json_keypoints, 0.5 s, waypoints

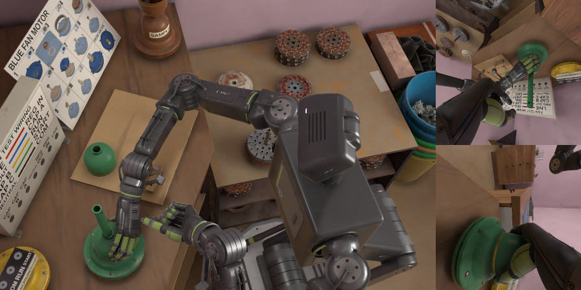R 553 -67 93, 70 15 -69, -22 98 -1, 91, tips 15 -8 124, 20 98 125, 4 98 126, -12 96 122, -28 92 108. L 445 3 345, 85 -52 -5, 32 43 85, 3, tips 15 -34 124, 16 -60 126, 6 -44 74, -10 -40 66, -21 -39 60. Base. Camera 431 459 1433, -15 -48 -86, -97 25 3
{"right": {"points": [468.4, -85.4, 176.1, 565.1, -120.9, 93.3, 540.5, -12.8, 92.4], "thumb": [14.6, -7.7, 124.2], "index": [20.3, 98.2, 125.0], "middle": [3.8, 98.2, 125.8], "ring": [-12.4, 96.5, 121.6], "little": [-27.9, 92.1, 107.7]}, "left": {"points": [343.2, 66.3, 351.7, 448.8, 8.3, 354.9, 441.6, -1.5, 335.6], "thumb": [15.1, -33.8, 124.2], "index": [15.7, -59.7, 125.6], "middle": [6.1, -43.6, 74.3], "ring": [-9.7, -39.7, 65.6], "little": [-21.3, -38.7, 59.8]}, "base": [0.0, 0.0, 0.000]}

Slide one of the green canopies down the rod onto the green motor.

{"right": {"points": [468.5, -85.8, 176.0, 565.8, -124.0, 93.3, 540.0, -10.9, 92.1], "thumb": [14.7, -11.4, 123.4], "index": [20.4, 102.3, 125.0], "middle": [3.5, 102.6, 125.8], "ring": [-12.5, 100.6, 121.6], "little": [-27.8, 95.8, 106.6]}, "left": {"points": [343.0, 66.4, 351.8, 448.6, 8.4, 355.1, 441.3, -1.5, 335.7], "thumb": [15.0, -33.9, 124.1], "index": [15.2, -59.9, 125.8], "middle": [5.8, -43.9, 74.0], "little": [-20.9, -38.8, 59.2]}}
